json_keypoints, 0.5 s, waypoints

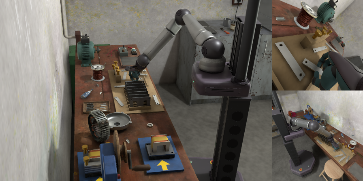R 487 -358 13, -6 -9 -99, 54 -84 5, 7, tips 18 31 106, 19 61 108, 6 44 64, -11 42 57, -22 41 52. Base. Camera 387 1650 994, 4 -89 -46, -100 -5 2
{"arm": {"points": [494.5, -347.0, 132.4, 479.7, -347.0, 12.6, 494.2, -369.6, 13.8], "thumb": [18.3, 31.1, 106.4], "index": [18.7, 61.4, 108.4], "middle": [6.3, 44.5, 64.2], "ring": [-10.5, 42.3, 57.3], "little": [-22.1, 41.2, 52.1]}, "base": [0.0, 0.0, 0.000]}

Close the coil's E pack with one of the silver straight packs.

{"arm": {"points": [494.1, -345.9, 200.0, 481.0, -348.4, 80.3, 491.6, -365.4, 81.2], "thumb": [19.1, 42.0, 100.5], "index": [20.6, 48.4, 101.4], "middle": [6.3, 45.5, 63.2], "ring": [-10.4, 43.4, 56.3], "little": [-22.0, 42.2, 51.2]}, "base": [0.0, -0.1, 0.000]}
